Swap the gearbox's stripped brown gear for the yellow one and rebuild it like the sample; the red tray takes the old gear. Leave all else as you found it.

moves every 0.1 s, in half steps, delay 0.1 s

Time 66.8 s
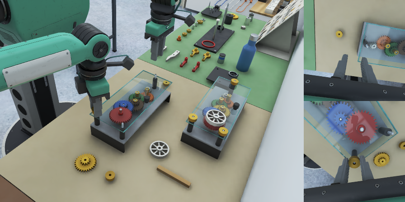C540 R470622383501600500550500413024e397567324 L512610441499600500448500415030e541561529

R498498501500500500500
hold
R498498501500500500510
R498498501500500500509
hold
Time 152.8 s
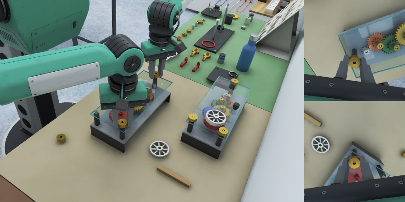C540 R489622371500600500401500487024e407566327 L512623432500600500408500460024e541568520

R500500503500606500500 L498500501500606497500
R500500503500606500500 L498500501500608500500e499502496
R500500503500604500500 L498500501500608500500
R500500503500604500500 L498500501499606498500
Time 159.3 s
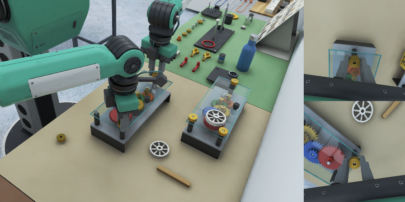C540 R489622371500600501533500406024e407567327 L512624432499600500582500443024e541565520

R498498501500546500500 L498498501500546500500
R498498501498588501500 L498498501500588500500
R498498501498606501500e504494502 L500498503500606500500e499502496
R498498501498610501500 L500498503500610500500
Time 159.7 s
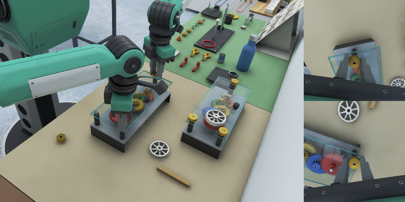C540 R490622371500600500479500402024e407567327 L512624432499600500541500409024e541566520

R498498501497610500500 L500498503502610499500
R500498503497610500500 L500498503502610499500e500502497
R500498503498610501500 L500498503500610500500
R498498504500610500500 L500498503500610500500
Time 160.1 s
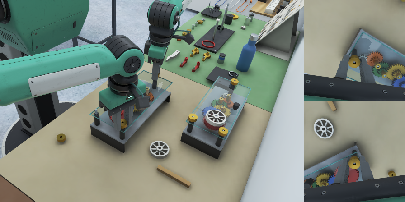C540 R489622371500600500413500450024e407567327 L512624432499600500460500408024e541567520

R498498504500610500500e504494502 L500498503502610499500e500500497
R500498503500610500500 L500498503500610497500
R500498503500610500500 L500498503499610498500
R500498503498610501500 L500498503502610499500
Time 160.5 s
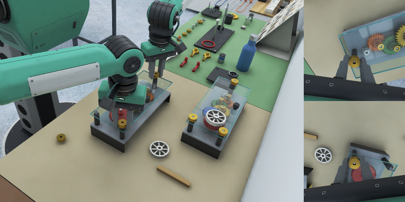C540 R489622371500600500402500521024e407566327 L512624432500600500409500459024e541567520

R500498503498610501500e507494503 L500498503502610499500e500502497
R500498503500610500500 L500498503502610499500
R500498503500610500500 L500498503500610497500e499500496
R500498503500610500500 L500498503499610498500
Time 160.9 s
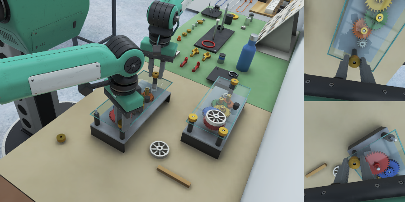C540 R489623371500600500449500586024e407565327 L512624432500600501408500539024e541568520

R500498503500610500500 L500498503500610500500
R500498503500610500500e504496502 L500498503502610499500e499498496
R501498502498610501500 L500498503499610498500
R501498502498610501500 L501498502499610498500
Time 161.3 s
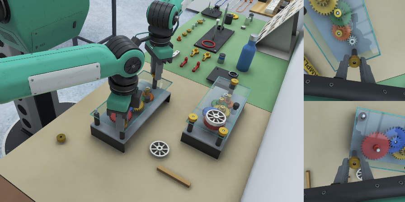C540 R489623371499600500530500595024e407565327 L512624432500600500467500595024e541568520

R501498502498610501500 L501498502500610500500e500500500
R501498502497610500500 L501498502499610498500
R501498502497610500500e504490502 L501498502499610498500
R501498502498610501500 L500498503499610498500
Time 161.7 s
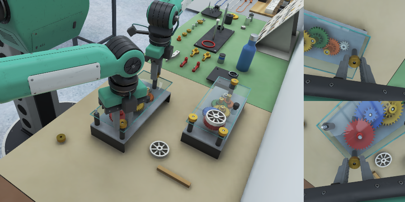C540 R489623371500600501595500533024e407563327 L512624432500600500557500582024e541569520

R500498500498610501500 L500498503499610498500
R498498501498610501500 L500498503502610499500
R498498501498610501500 L500498503502610499500e499500496
R498498501498602501500 L500498503500602500500
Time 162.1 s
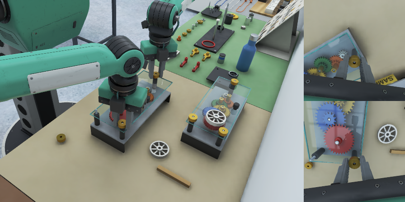C540 R489623371500600500588500452024e407563327 L512624432500600499599500513024e541569520

R498498501500564500500 L500498503500564500500
hold
hold
hold
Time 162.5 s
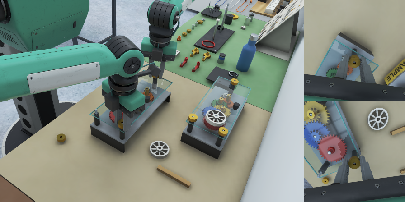C540 R489623371501600500571500430024e407563327 L512624432499600499599501485024e541570520

R498498501500500500510 L500498503500500500510
R498498501500500500509 L500498503500500500509
hold
hold
R500498503500476500500e507498503 L498498501500474500500
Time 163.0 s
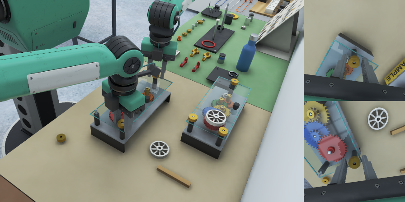C540 R489623371501600500571500430033e407563327 L512624432499600499599501485033e541570521

R500498503500432500500 L498498501500430500500
R498496501500400500500 L498500501500400500500e499498496
R498498501500390500500 L498500501500392500500
R498498501500390500500e507506503 L498498501499392498500e499496496
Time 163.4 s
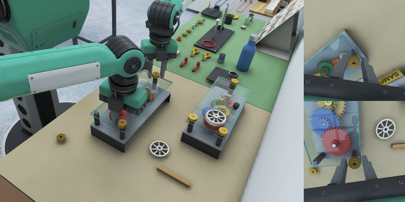C540 R489622371500600500597500477033e407563327 L512624432500600500592501539033e541569520

R498500501500390500500 L498498501500390500500
R498498501502390499500 L498498501500390500500
R498498501502390499500e503500500 L500498500500390500500e499498498
R498498501500392500500 L498498501500390500500
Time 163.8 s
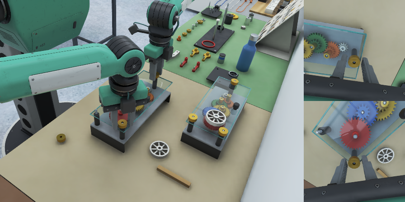C540 R489623371500600501583500556033e407564327 L512624432501600500534500594033e541569520

R500496503500392500500 L500498503500390500500
R500498503502390499500 L500498503500390500500e501498502
R498498501502390499500 L500498503500390500500
R498498501500390500500 L498498501500390500500e499496496
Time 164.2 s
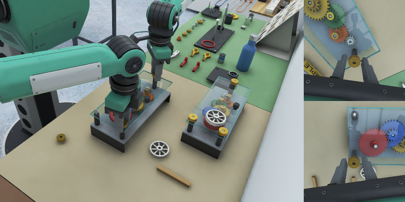C540 R490622371499600500525500597033e408564327 L512624432500600500462500593033e541568520

R498500501500390500500 L498500501498390501500
R498498501502390499500 L498498501497390500500
R498498501502390499500e500502500 L498498501500390500500e499496496
R498498501502390499500 L498498501500392500500
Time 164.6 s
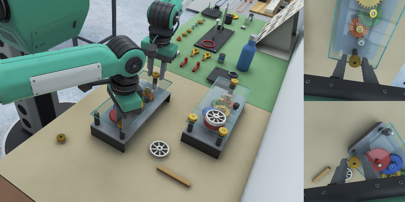C540 R489623371499600500436500577033e407566327 L512624432500600500403500525033e541568520

R498498501500390500500 L498498501500392500500
R500498503500390500500 L500498503498390501500e499498498
R500498503502390499500e504498502 L500498503498390501500
R498498501502390499500 L498498501498390501500
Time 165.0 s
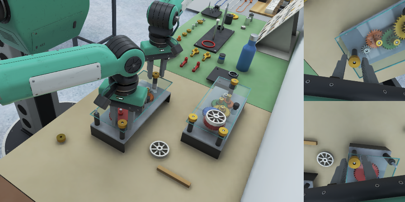C540 R489623371500600500400500505033e407566327 L512624432500600501416500445033e541567520

R498496501500392500500 L498498501500390500500
R498498501500392500500 L498500501500390500500
R501498502500390500500 L498498501498390501500e500498500
R498500501500390500500 L498498501498390501500
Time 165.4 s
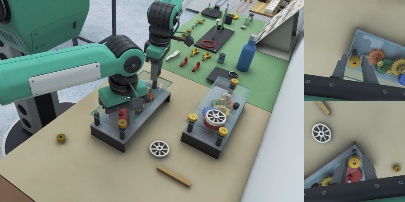C540 R489622371500600500422500438033e407567327 L512624432500600501474500403033e541567520

R498500501502390499500 L500498503500390500500
R498500501502390499500 L498500501500390500500e500496500
R500496503500390500500e507500503 L498498501498390501500
R498496504500414500500 L498498501498416501500
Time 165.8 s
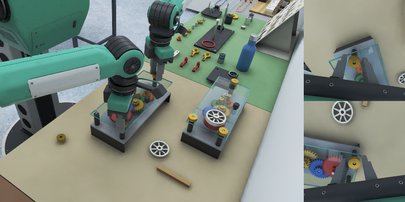C540 R489623371501600501494501400033e407568326 L512624432499600500554500416033e541566520

R500496503500460500500 L500498503500460500500
hold
L498498501
R498498501499500498467 L498498501500500500467
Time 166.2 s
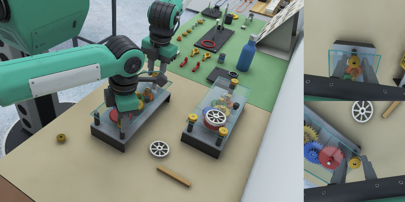C540 R490622371500600501532500405033e407567327 L512624432499600500582501443033e541565520

hold
R498498501500500500500
hold
R498498501500524500500 L498498501499526498500
